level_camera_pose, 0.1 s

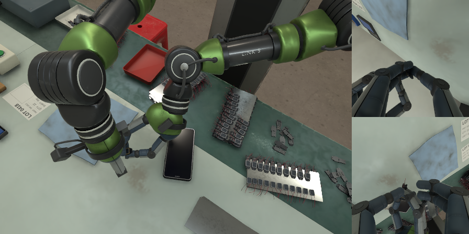R -104 494 232, -8 95 29, -52 -29 80, 22, tips 0 -20 129, 12 19 131, -12 19 131. L -67 524 240, -71 56 -41, 70 55 -46, 0, tips 0 7 145, 12 -3 145, -12 -7 146. Camera 621, 7 84 54, 100 -9 0
R474623308492595529448471580022t500500500i500500500m500500500 L483631310429556459570555454000t500500500i500500500m500500500

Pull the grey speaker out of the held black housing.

R476624307492595529448472580022 L483631310428556459570555454000t500497499i500500499m500505498
